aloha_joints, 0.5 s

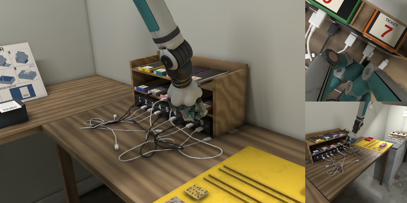R joints 13 77 78 69 22 27, 693 -60 75, 34 27 -90, -19 -92 -35, 7, tips 0 -4 133, -21 7 90, 9 14 133, 13 2 115, 10 -9 116. Torso joints 946. Base. Camera 165 -793 459, 45 83 -34, 86 -50 -7
[0.233, 1.346, 1.357, 1.201, 0.381, 0.472, 0.04, 0.000, -0.004, 0.133, -0.021, 0.007, 0.090, 0.009, 0.014, 0.133, 0.013, 0.002, 0.115, 0.010, -0.009, 0.116, 0.946, 0.000, 0.000, 0.000]

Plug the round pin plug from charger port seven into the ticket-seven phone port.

[0.229, 1.372, 1.316, 1.208, 0.382, 0.470, 0.02, 0.000, 0.001, 0.127, -0.020, 0.007, 0.094, 0.008, 0.012, 0.131, 0.013, -0.004, 0.111, 0.012, -0.004, 0.111, 0.946, 0.000, 0.000, 0.000]
